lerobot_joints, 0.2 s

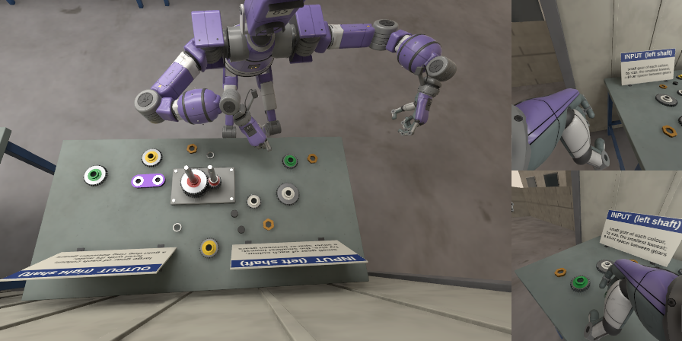R joints 109 51 -68 137 -118 67 -98, 437 -14 95, -12 46 -88, 97 24 -1, 28, tips 16 17 107, 16 77 107, 6 43 74, -10 40 66. L joints 114 92 -60 85 116 -72 5, 485 463 182, 2 -49 -87, -100 -3 0, 27, tips 17 -18 107, 17 -76 107, 7 -44 74, -10 -41 66. Torso joints 276. Base. Camera 866 -178 944, -34 11 -93, 16 99 6
{"right_j1.pos": 109.1, "right_j2.pos": 51.1, "right_j3.pos": -68.2, "right_j4.pos": 136.8, "right_j5.pos": -118.2, "right_j6.pos": 67.3, "right_j7.pos": -98.3, "right_grip.pos": 29, "right_thumb_x.pos": 16.2, "right_thumb_y.pos": 17.0, "right_thumb_z.pos": 106.6, "right_index_x.pos": 16.1, "right_index_y.pos": 76.7, "right_index_z.pos": 107.1, "right_middle_x.pos": 6.1, "right_middle_y.pos": 43.2, "right_middle_z.pos": 73.9, "right_ring_x.pos": -9.9, "right_ring_y.pos": 40.3, "right_ring_z.pos": 65.8, "left_j1.pos": 114.1, "left_j2.pos": 91.9, "left_j3.pos": -60.0, "left_j4.pos": 85.2, "left_j5.pos": 116.5, "left_j6.pos": -71.5, "left_j7.pos": 4.7, "left_grip.pos": 28, "left_thumb_x.pos": 16.6, "left_thumb_y.pos": -18.2, "left_thumb_z.pos": 106.8, "left_index_x.pos": 16.6, "left_index_y.pos": -75.6, "left_index_z.pos": 107.3, "left_middle_x.pos": 6.5, "left_middle_y.pos": -44.0, "left_middle_z.pos": 73.8, "left_ring_x.pos": -9.9, "left_ring_y.pos": -40.5, "left_ring_z.pos": 65.8, "t1.pos": 276.4, "forward.pos": 0.0, "left.pos": 0.0, "turn_left.pos": 0.0}

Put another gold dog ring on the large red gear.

{"right_j1.pos": 109.1, "right_j2.pos": 51.3, "right_j3.pos": -68.1, "right_j4.pos": 136.9, "right_j5.pos": -118.3, "right_j6.pos": 67.2, "right_j7.pos": -98.3, "right_grip.pos": 29, "right_thumb_x.pos": 16.3, "right_thumb_y.pos": 17.0, "right_thumb_z.pos": 106.6, "right_index_x.pos": 16.2, "right_index_y.pos": 76.3, "right_index_z.pos": 107.1, "right_middle_x.pos": 6.1, "right_middle_y.pos": 43.3, "right_middle_z.pos": 73.7, "right_ring_x.pos": -9.9, "right_ring_y.pos": 40.3, "right_ring_z.pos": 65.9, "left_j1.pos": 114.1, "left_j2.pos": 91.9, "left_j3.pos": -59.9, "left_j4.pos": 85.3, "left_j5.pos": 116.4, "left_j6.pos": -71.6, "left_j7.pos": 4.8, "left_grip.pos": 28, "left_thumb_x.pos": 16.6, "left_thumb_y.pos": -18.4, "left_thumb_z.pos": 106.8, "left_index_x.pos": 16.6, "left_index_y.pos": -75.6, "left_index_z.pos": 107.3, "left_middle_x.pos": 6.6, "left_middle_y.pos": -44.1, "left_middle_z.pos": 73.0, "left_ring_x.pos": -9.9, "left_ring_y.pos": -40.5, "left_ring_z.pos": 65.9, "t1.pos": 276.4, "forward.pos": -7.6, "left.pos": 22.6, "turn_left.pos": 4.1}
